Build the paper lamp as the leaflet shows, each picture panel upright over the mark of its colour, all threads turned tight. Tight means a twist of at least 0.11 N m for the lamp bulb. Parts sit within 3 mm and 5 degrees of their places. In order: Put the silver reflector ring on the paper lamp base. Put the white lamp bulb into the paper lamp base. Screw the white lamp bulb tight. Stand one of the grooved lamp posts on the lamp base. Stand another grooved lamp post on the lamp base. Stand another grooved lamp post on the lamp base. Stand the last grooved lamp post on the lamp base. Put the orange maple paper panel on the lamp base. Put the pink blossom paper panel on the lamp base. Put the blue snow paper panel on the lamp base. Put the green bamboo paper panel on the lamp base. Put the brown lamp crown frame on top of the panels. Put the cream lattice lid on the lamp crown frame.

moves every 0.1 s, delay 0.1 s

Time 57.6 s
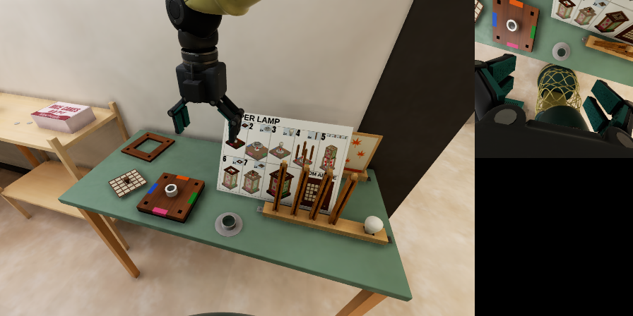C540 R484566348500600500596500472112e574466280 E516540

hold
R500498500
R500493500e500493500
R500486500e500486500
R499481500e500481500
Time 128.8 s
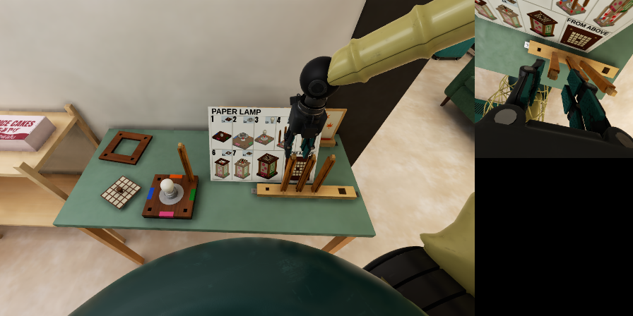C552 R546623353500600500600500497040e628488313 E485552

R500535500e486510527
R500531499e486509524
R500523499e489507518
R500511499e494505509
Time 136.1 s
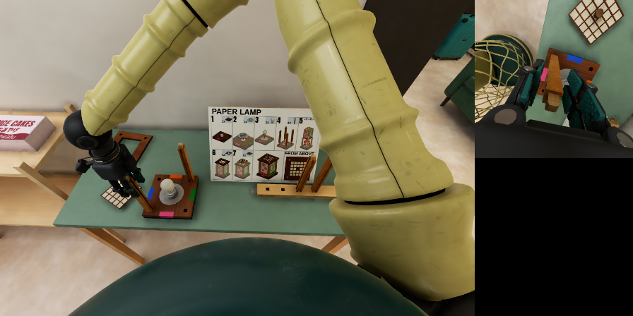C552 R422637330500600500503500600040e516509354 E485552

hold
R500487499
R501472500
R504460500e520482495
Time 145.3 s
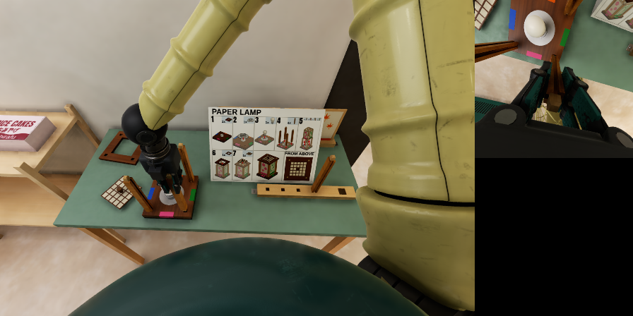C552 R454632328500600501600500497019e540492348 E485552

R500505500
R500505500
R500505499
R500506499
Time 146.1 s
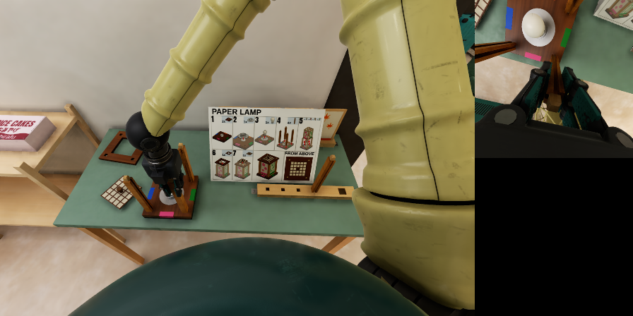C552 R454637328500600501600500497019e536494349 E485552

hold
R500500500
hold
hold
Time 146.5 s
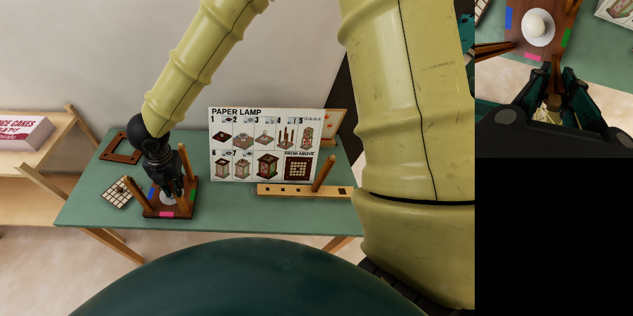C552 R454637328500600501600500497019e537494350 E485552

hold
hold
hold
R500500500500500500521
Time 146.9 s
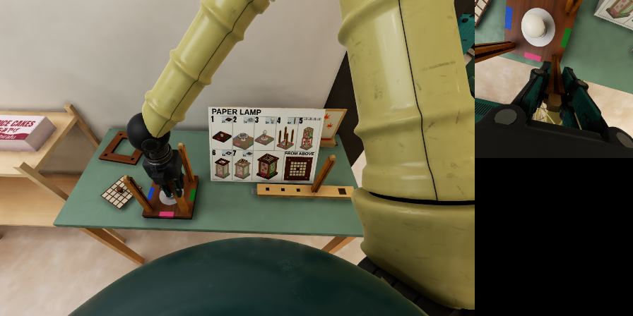C552 R454637328500600501600500497019e537494350 E485552

hold
hold
hold
hold
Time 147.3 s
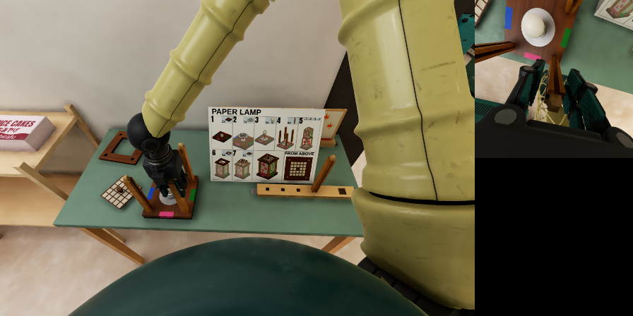C552 R454637328500600501600500497040e537494350 E485552

hold
hold
R499487500
R500472500
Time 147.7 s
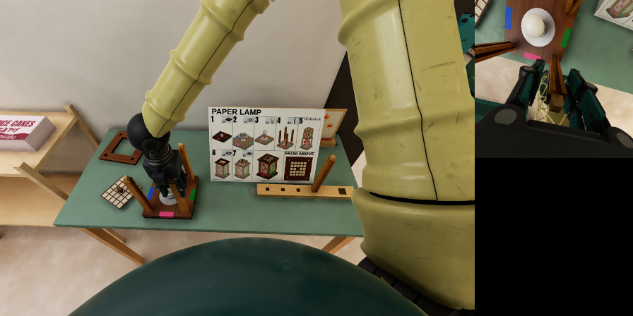C552 R454637328500600500600500497040e538493349 E485552

R501459501e527485491
R504454503e534487492
R514457511e543489493
R525465519e549493494
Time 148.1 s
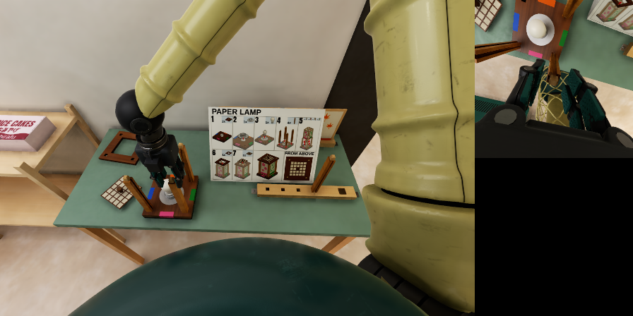C552 R455619330500600501600500497040e552487345 E485552

R535479524e552500498
R542492527e552506500
R547500523e552508498
R549502518e553508494
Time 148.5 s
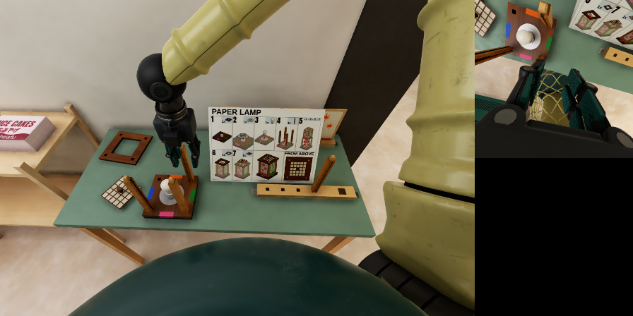C552 R471611340499600501600501497040e576488344 E485552

R551501513e553508491
R552501509500500499500e554508488
R552501507e555510485
R552502505e555512482
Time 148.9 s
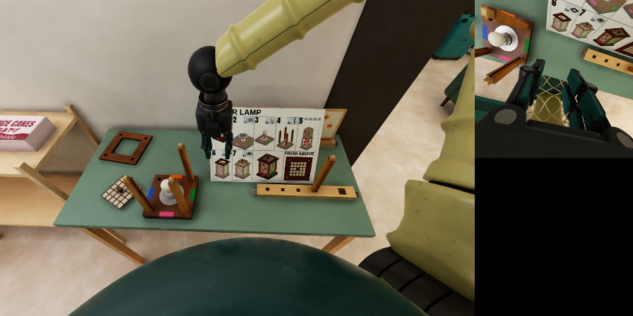C552 R493612346499600500600501497040e600493339 E485552

R553501504e556514479
R553501503e556517476
R552501502e556520473
R552501502e556523471
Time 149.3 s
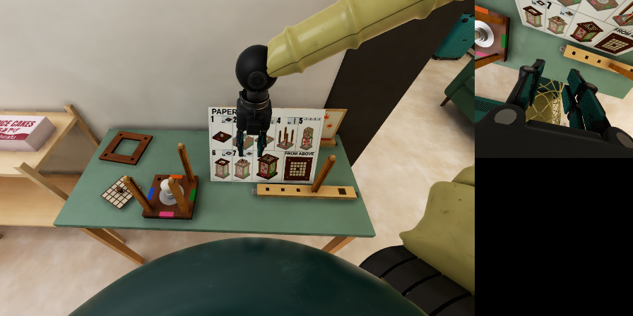C552 R516612348499600500600501497040e626501329 E485552

R552501503e555527469
R553502503e554532466
R553502502e553538463
R552501503e551544462
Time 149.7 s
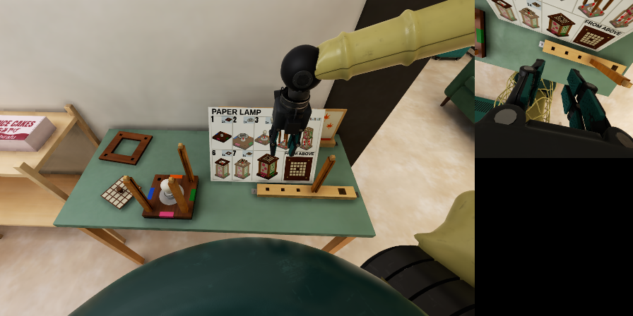C552 R540613350499600500600501497040e651516313 E485552

R549501503e546548463
R546502503e541554465
R538504502
R529505502
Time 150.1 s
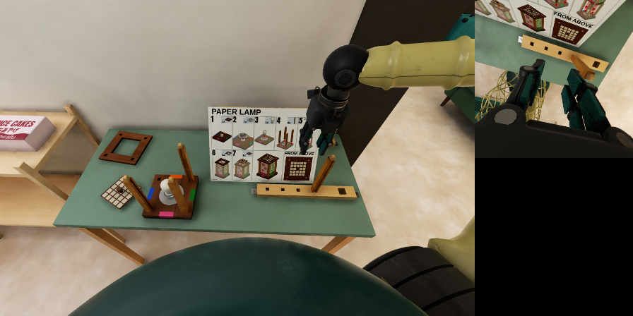C552 R561613351499600500600501497040e670541298 E485552

R524505502
R522505502e516557487
R521508501500499499500e511566490
R519514501
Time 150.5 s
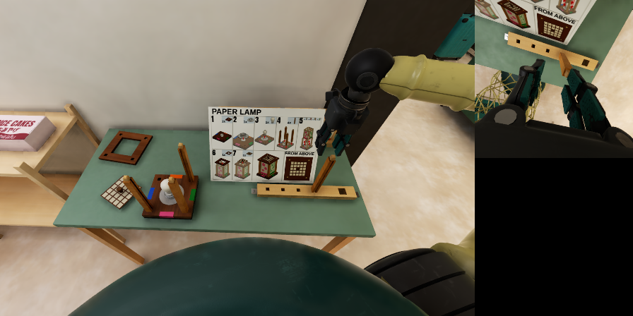C552 R572615352499600501600501497040e677567291 E485552

R513513501
R506506500
hold
R498500499500501499500
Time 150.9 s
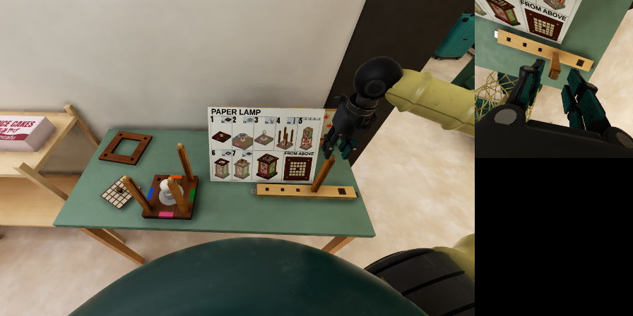C552 R576620352499600500600501498040e677579289 E485552

hold
R500500500
R501505500e499499500
R502516499500501500500e500506496
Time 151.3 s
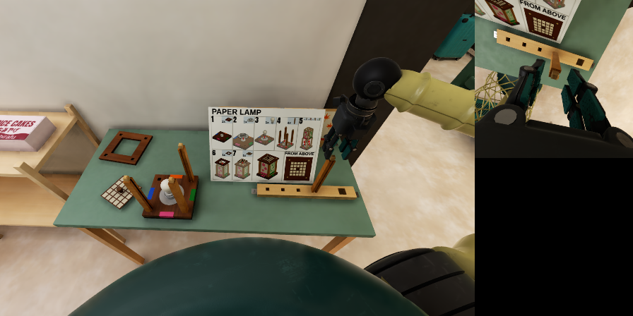C552 R576620352500600500600500497040e678579289 E485552

R502527498500502500500e501508494
R501534499e501506495
R500535500
R500528500
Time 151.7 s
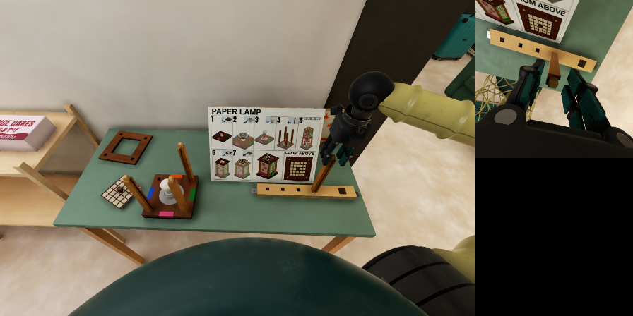C552 R577632352500600500600500495040e678581287 E485552

R499517499
R499507499
hold
hold
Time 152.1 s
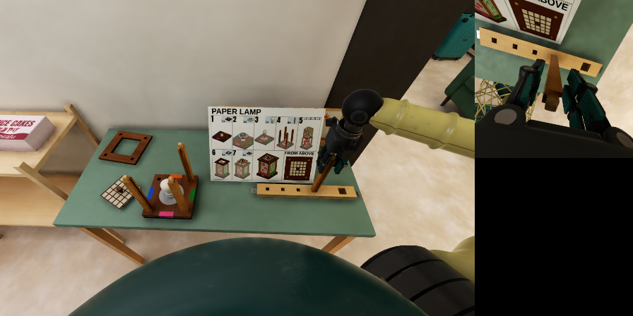C552 R577638352500600500600500495040e679581287 E485552

hold
hold
R499499499
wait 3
R499500500500500500460
hold
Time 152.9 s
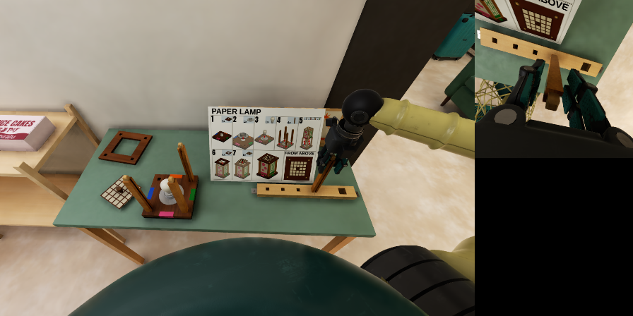C552 R577638352500600500600500495040e679581287 E485552

hold
hold
hold
hold
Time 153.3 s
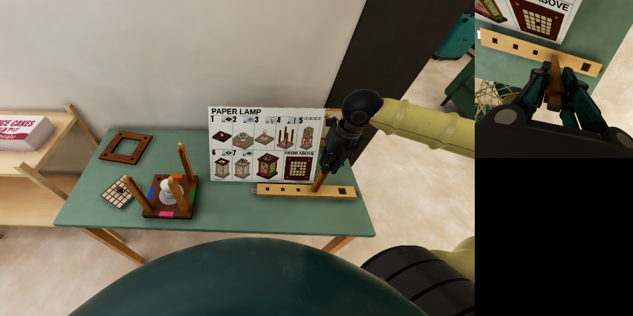C552 R577638352500600500600500495019e679581287 E485552

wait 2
R499486500
R497472500
R488462499
R476460499
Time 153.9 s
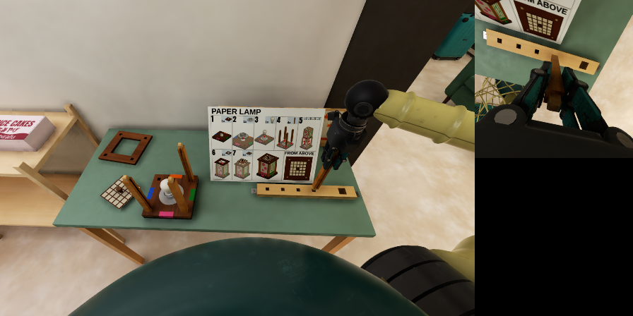C552 R575628351500600500600500495019e678576289 E485552

R465466500e484434534
R457476499e475431540
R453485498499500500500e470435542
R452489499e464441542
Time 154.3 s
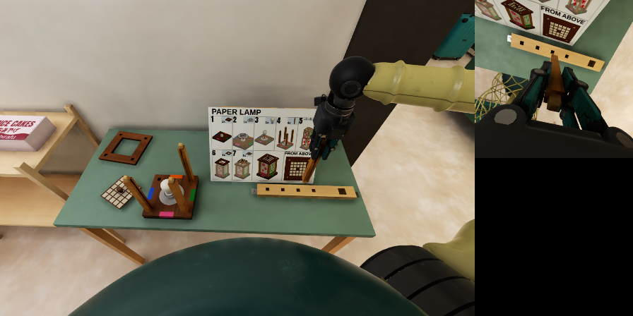C552 R558617351501600500600499495019e668547306 E485552

R450492499e458446542
R447494499e454450542
R445495498e449455541
R445494499e447461538
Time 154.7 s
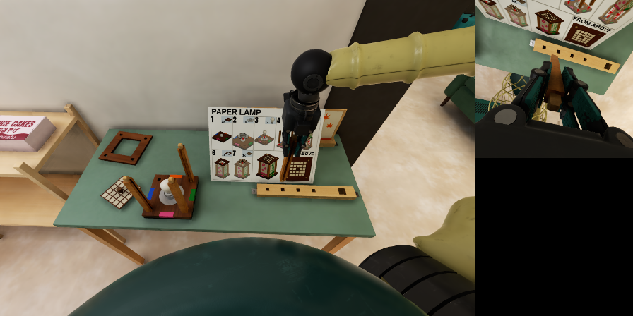C552 R535615350501600500600499495019e647524324 E485552

R445494499e446466535
R445495499e444471533
R445495499e444475530
R445495498e444479527
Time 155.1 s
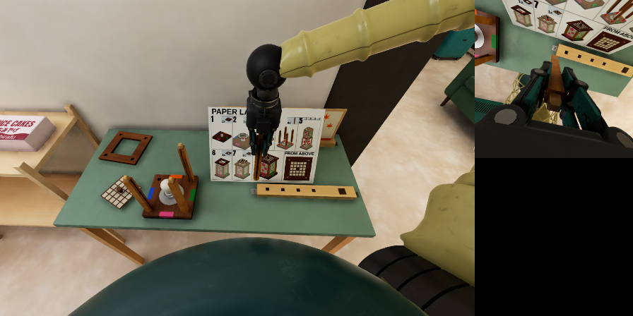C552 R512612349501600500600499495019e623510339 E485552

R445495498e444482524
R446495499e444485521
R446495500e444487518
R445495500501499501500e444490516
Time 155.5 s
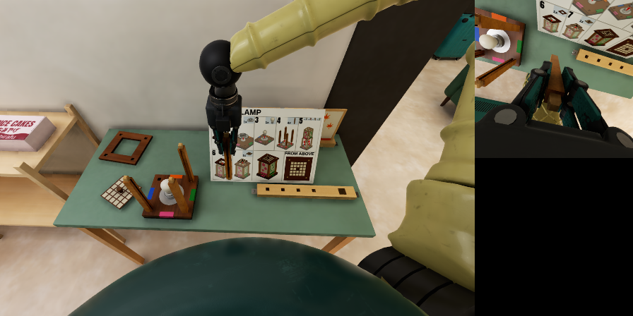C552 R488610349501600499600499496019e597502348 E485552

R445495500e442486510
R445494501
R445494503
R445495505e448500508
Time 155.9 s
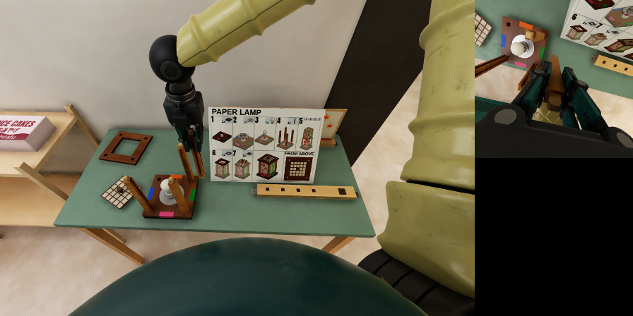C552 R464607349501600500600499496019e573497352 E485552

R446496509e451505509
R446496512e452506507
R447497516e454508507
R449499520e456511506
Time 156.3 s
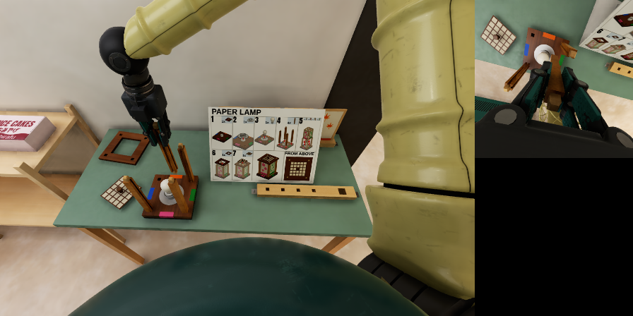C552 R441606353501600500600499497019e552499355 E485552

R455511521e458516508
R462526519e461522510
R472539514e467525511
R483547509e474526510
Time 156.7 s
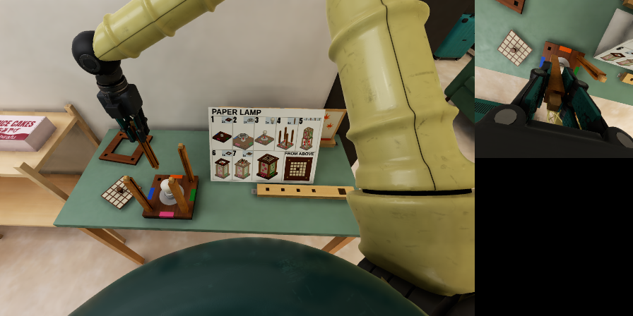C552 R425615361501600499600499497019e535508359 E485552

R493543505e483521508
R498533502e489516506
R500519501e495510504
R500508500
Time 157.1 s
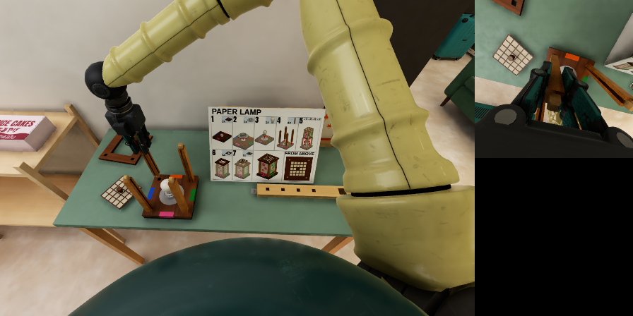C552 R423629362500600500600500496019e529515361 E485552

hold
R500500499
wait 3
R501500500
hold
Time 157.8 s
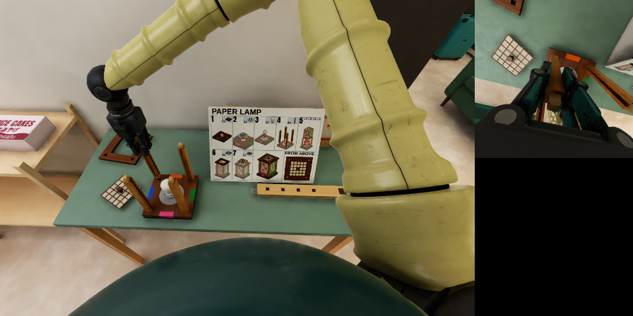C552 R423630362500600500600500496019e529515362 E485552

hold
hold
R499502499
R499504499
R499505499
